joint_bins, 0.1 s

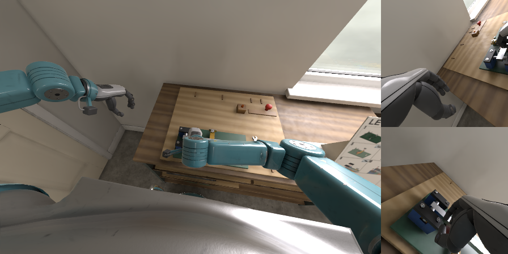R joints 55 8 -91 113 12 -103 93, 359 38 77, 0 1 -100, 100 2 0, 5, tips 18 33 106, 18 62 108, 6 43 74. L joints 100 88 -105 131 63 -48 33, 411 319 200, 0 0 -100, -94 34 0, 33, tips 15 -23 124, 23 -70 126, 7 -71 126. Torso joints 327. Base. Camera 129 10 588, 53 9 -84, 17 -99 0

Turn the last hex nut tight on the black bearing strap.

128 121 127 121 128 128 129 13 128 128 128 128 128 128 128 128 128 128 128 128 128 128 128 128 88 128 128 128 128 128 128 128 128 128 128 128 128 128
